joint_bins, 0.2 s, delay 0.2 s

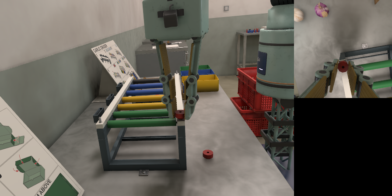R joints -55 57 70 0 53 162, 592 790 168, 0 0 -100, 95 -30 0, 25. Torso joints 235. Base. Camera 599 1302 372, 13 -94 -32, -99 -10 -9

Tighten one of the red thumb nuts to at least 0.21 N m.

128 128 128 128 128 114 59 128 128 128 128
